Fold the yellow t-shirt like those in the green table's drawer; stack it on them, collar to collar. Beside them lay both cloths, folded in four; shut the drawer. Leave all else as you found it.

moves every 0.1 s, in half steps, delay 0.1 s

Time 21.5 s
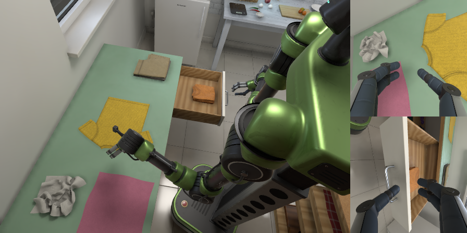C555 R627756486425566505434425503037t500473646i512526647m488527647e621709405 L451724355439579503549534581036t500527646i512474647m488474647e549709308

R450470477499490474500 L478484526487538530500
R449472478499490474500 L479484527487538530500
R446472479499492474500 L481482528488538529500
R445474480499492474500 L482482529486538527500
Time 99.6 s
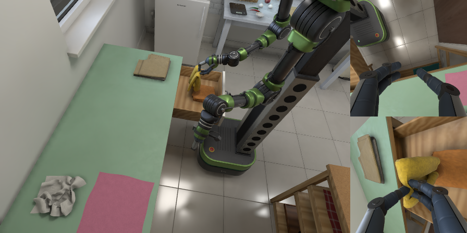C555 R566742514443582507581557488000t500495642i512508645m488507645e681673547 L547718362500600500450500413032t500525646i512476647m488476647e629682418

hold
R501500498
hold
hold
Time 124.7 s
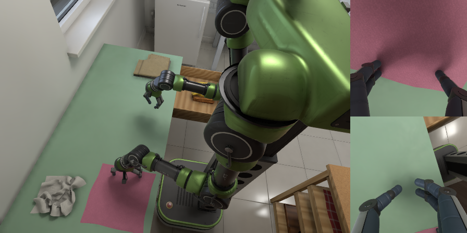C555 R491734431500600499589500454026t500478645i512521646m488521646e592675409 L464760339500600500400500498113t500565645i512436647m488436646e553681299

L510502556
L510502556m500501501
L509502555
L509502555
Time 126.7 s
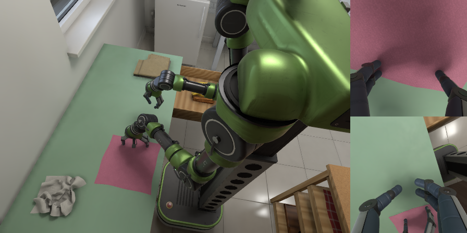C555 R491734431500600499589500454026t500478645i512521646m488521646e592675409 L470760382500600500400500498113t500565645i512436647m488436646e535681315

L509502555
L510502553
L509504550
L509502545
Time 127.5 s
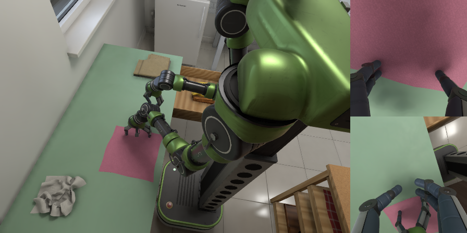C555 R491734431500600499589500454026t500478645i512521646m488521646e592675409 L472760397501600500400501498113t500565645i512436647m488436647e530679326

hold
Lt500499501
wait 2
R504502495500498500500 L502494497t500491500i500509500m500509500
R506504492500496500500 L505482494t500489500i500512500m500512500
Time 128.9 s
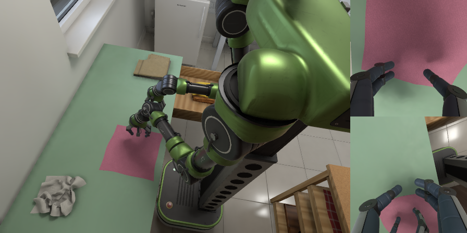C555 R494737424500600500593500463026t500478645i512521646m488521646e597673412 L475751389500600500400500500053t500537646i512466647m488467647e536681316

R513510467500492500500 L517488448500504500500t500488500i500512500m500512500
R513510467500494500500 L519488446t500497499i500502500m500502500
R511510466500494500500 L520490445500504500500t500490497i500507498m500507498
R513510467500494500500 L521492443t500497500i500501500m500501500
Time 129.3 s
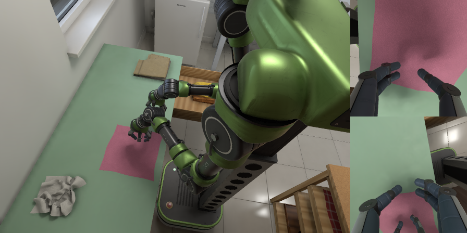C555 R496739419500600500594500467026t500478645i512521646m488521646e599672416 L478749381501600500400501502035t500527645i512475646m488475646e540682308

R512510469500492500500 L521492440t500492499i500506499m500506499
R512510469500492500500 L521492440500502500500t500500501i500501501m500501501
R510510467500492500500 L521492440500504500500t500497500i500502500m500502500
R511510466500492500500 L521492440t500491497i500507498m500507498
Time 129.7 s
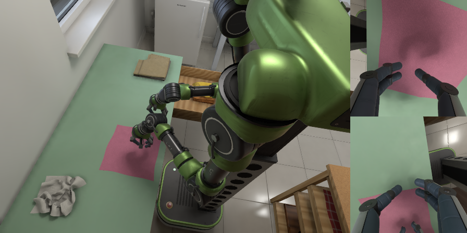C555 R498740414500600500596500471026t500478645i512521646m488521646e599671421 L481748372501600500400501503027t500522645i512478646m488479646e546681300

R511510466500492500500 L521492440499504502500t500498500i500501500m500501500
R512510469500492500500 L521494440t500502501m500499501
R512510469 L521494440499504502500
R510512470500494500500 L521494440
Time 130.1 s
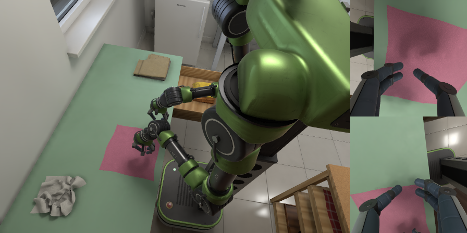C555 R500742409500600500597500475026t500478645i512521646m488521646e599671426 L484747362500600500400500505024t500521645i512480646m488480647e551680292

R509514469500494500500 L519494442500504500500
R508514470500492500500 L519496442
R506516472498492499500 L518500443500504500500
R506518472 L520504445500504500500
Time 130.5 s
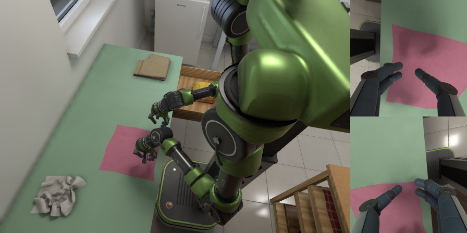C555 R501744404500600501598500478026t500478645i512521646m488521646e597671430 L487746353500600500400500507025t500522646i512480646m488479647e558678285

R506520472500494500500 L520510447500506500500
R506522472499494502500 L520514447500506500500
R507522475500492500500 L520518447500506500500
R507522475 L519520449500506500500
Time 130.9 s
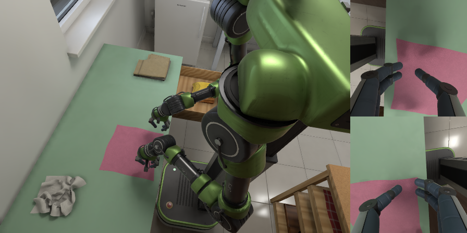C555 R502748400500600500598500482026t500478645i512521646m488521646e595672433 L490748345500600500401500510025t500522646i512480646m488479647e565675280

R505520476500494500500 L518520453500506500500
R504520478500494500500 L514518458500506500500
R503516482 L514514465
R503512487 L509510475
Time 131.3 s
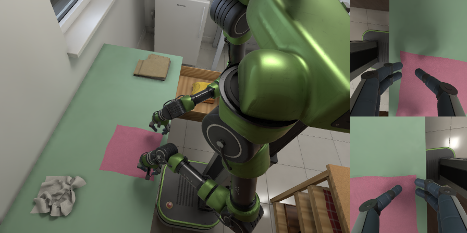C555 R503751397500600500599500485026t500478645i512521646m488521646e592672435 L493751338500600500401500514025t500522646i512480646m488479647e571673278

L507506485500502500500
hold
hold
R500500500 L501500498
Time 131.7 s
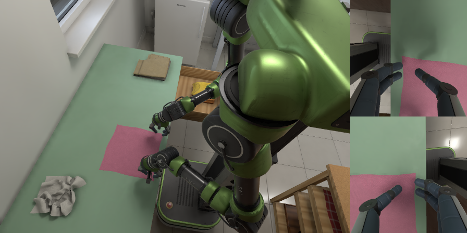C555 R503752396500600500599500485026t500478645i512521646m488521646e591673435 L494752336500600500401500515025t500522646i512480646m488479647e572672278

hold
hold
L500500500
hold
L499500502
R500500503
L499500502
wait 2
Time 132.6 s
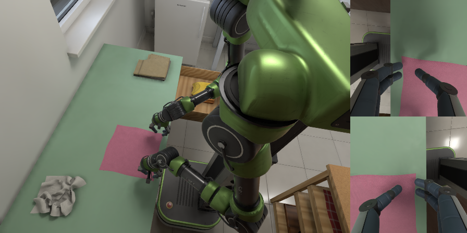C555 R503752396500600500599500485026t500478645i512521646m488521646e592673435 L494752336500600500401500514025t500522646i512480646m488479647e572672278

hold
R498506499 L497506500
R496514499498498499500 L494514501
R490524500 L492526501
R489532501498498496500 L492534501500500497500
R490534500 L493536500
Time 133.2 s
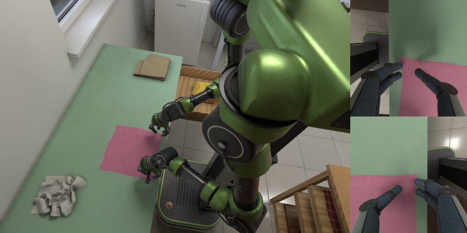C555 R502754396501600500599499486026t500478645i512521646m488521646e591673433 L493754336500600500401500514025t500522646i512480646m488479647e571673280

R494534501 L496534499
R497528500 L497528500
R500522500 L499520502
L500512500
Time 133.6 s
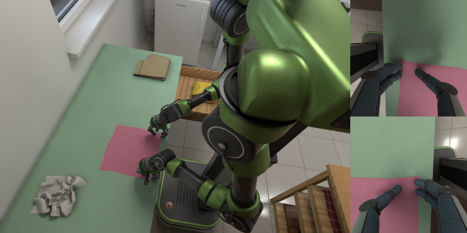C555 R501759396502600499599498486026t500478645i512521646m488521646e589674432 L492760336502600500401502514025t500522645i512480646m488479647e570674282

hold
L503508500
Rt500499501 Lt500502501
hold
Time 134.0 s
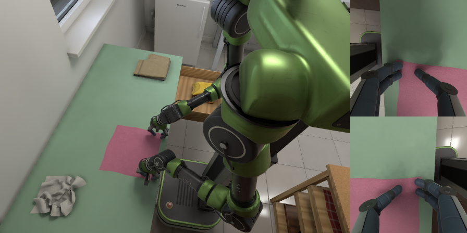C555 R501760396501600499599499486025t500478645i512521646m488521646e589674432 L492760336501600500401501514025t500521645i512480646m488479647e570674282

hold
R500508500t500501500i500499500m500499500 L500508500t500499500i500501500m500502500
R497508500t500506499i500495499m500495499 L497510500t500494498i500505499m500506498
R496508502t500511497i500491498m500491498 L496510499t500489496i500508498m500509497
R496508502t500511496i500490497m500491497 L496508499t500489496i500509497m500509497
R496506502t500509497i500492498m500492498 L496506499t500492497m500507498
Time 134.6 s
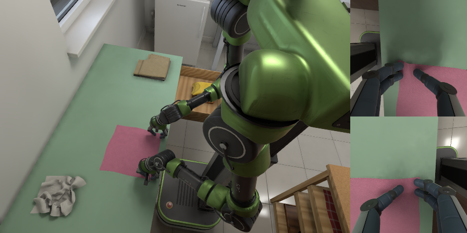C555 R500760396501600499599499486013t500485643i512516645m488516645e589675431 L491760336501600500401501514012t500514643i512485645m488485644e570674282

R494504501t500506498i500494499m500494499 L494504501t500495499i500504500
R492502501 L494502501t500497500i500503500m500503500
R492502501t500503500i500497500m500497500 L493502500t500497500m500503500
R493502502t500503500i500497500m500497500 L493502500t500497500i500503500m500503500
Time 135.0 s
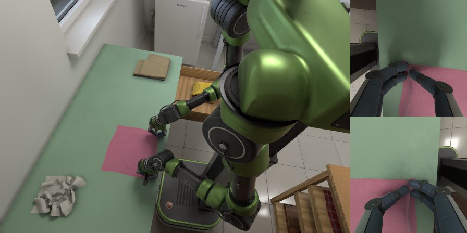C555 R499761396502600499599498486000t500493641i512508643m488509643e588675430 L490761336502600500401502514000t500508641i512490643m488491643e569675283

R494502501 L493502500m500503500
Rt500504500i500497500m500497500 L494502501t500497499i500503500m500503500
Rt500504499i500496499m500496499 Lt500497499i500503500m500504500
Lt500496499i500503500
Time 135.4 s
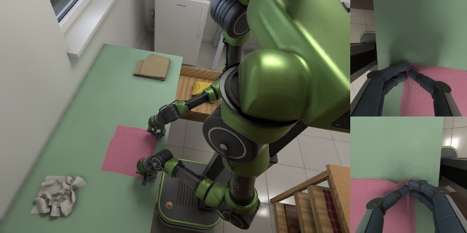C555 R498760396502600499599498486000t500494642i512507644m488508644e588675430 L489761336501600500401501514000t500507641i512492643m488492643e569675284

Rt500505498i500495499m500495499 Li500503500
Li500503499m500504499
Lt500495498i500504499
Rm500495499
hold
Rt500506498 Lm500505499
hold
Rm500494498
Ri500495498 Lt500495498
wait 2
R499492502 L500490500i500504499
R496478502501500498500 L497478500500500497500
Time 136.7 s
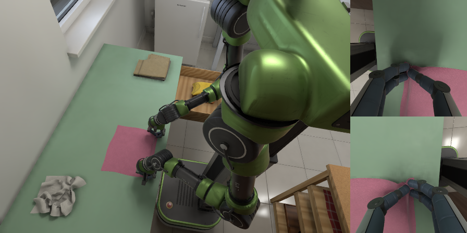C555 R498760396502600499599498486000t500494643i512507644m488508645e588675430 L489760337501600500401501514000t500506642i512493644m488493644e569675284

R490466503t500506497 L492466501t500495498
R488458503500500497500 L486458502500500497500t500494498m500505498
R482458504499500494500 L482458504498500496500
R476458505499500494500 L476458505499500494500i500504499
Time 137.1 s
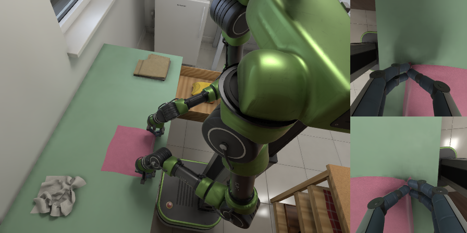C555 R497755397503600499599497486000t500494643i512507644m488507645e588675429 L488755337503600500401503514000t500506642i512494644m488494644e569675285

R471460505499500492500 L471460505499500492500
R465462506499502492500 L465462506499500492500
R460464507499502492500 L458464508499500492500m500506498
R457466507500500490500 L455466509497500490500t500494497
